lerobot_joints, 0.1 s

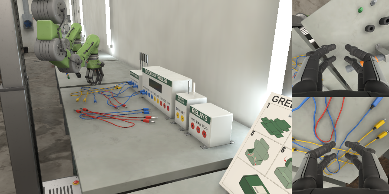R joints -56 -8 57 64 120 148 -35, 317 159 80, 0 -1 -100, -86 -51 0, 22, tips 18 -19 147, 18 19 146, -18 19 146, -18 -19 147. L joints 64 -15 82 48 65 -154 -118, 267 579 144, 0 0 -100, 48 88 0, 22, tips 18 19 147, 18 -19 147, -18 -19 147, -18 19 147. Torso joints 762. Base. Camera 62 -1417 454, 34 89 -29, 93 -36 0
{"right_j1.pos": -56.2, "right_j2.pos": -8.4, "right_j3.pos": 57.2, "right_j4.pos": 63.9, "right_j5.pos": 119.7, "right_j6.pos": 148.0, "right_j7.pos": -34.6, "right_grip.pos": 18, "right_thumb_x.pos": 18.5, "right_thumb_y.pos": -19.0, "right_thumb_z.pos": 146.5, "right_index_x.pos": 18.4, "right_index_y.pos": 19.3, "right_index_z.pos": 146.2, "right_middle_x.pos": -18.4, "right_middle_y.pos": 19.5, "right_middle_z.pos": 146.4, "right_ring_x.pos": -18.4, "right_ring_y.pos": -19.3, "right_ring_z.pos": 146.5, "left_j1.pos": 63.7, "left_j2.pos": -14.8, "left_j3.pos": 82.2, "left_j4.pos": 47.7, "left_j5.pos": 64.6, "left_j6.pos": -153.5, "left_j7.pos": -117.7, "left_grip.pos": 17, "left_thumb_x.pos": 18.5, "left_thumb_y.pos": 18.8, "left_thumb_z.pos": 146.7, "left_index_x.pos": 18.4, "left_index_y.pos": -19.1, "left_index_z.pos": 146.6, "left_middle_x.pos": -18.4, "left_middle_y.pos": -19.2, "left_middle_z.pos": 146.8, "left_ring_x.pos": -18.4, "left_ring_y.pos": 19.4, "left_ring_z.pos": 146.7, "t1.pos": 762.1, "forward.pos": 0.0, "left.pos": 0.0, "turn_left.pos": 0.0}

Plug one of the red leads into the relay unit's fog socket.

{"right_j1.pos": -56.3, "right_j2.pos": -8.2, "right_j3.pos": 57.0, "right_j4.pos": 63.8, "right_j5.pos": 119.8, "right_j6.pos": 147.9, "right_j7.pos": -34.4, "right_grip.pos": 18, "right_thumb_x.pos": 18.5, "right_thumb_y.pos": -19.0, "right_thumb_z.pos": 146.6, "right_index_x.pos": 18.4, "right_index_y.pos": 19.6, "right_index_z.pos": 146.1, "right_middle_x.pos": -18.4, "right_middle_y.pos": 19.3, "right_middle_z.pos": 146.4, "right_ring_x.pos": -18.4, "right_ring_y.pos": -19.4, "right_ring_z.pos": 146.5, "left_j1.pos": 63.8, "left_j2.pos": -14.6, "left_j3.pos": 81.9, "left_j4.pos": 47.7, "left_j5.pos": 64.6, "left_j6.pos": -153.4, "left_j7.pos": -117.8, "left_grip.pos": 17, "left_thumb_x.pos": 18.5, "left_thumb_y.pos": 18.6, "left_thumb_z.pos": 146.8, "left_index_x.pos": 18.4, "left_index_y.pos": -18.7, "left_index_z.pos": 146.5, "left_middle_x.pos": -18.4, "left_middle_y.pos": -18.7, "left_middle_z.pos": 146.8, "left_ring_x.pos": -18.4, "left_ring_y.pos": 19.1, "left_ring_z.pos": 146.6, "t1.pos": 762.1, "forward.pos": -14.4, "left.pos": -45.1, "turn_left.pos": 0.0}
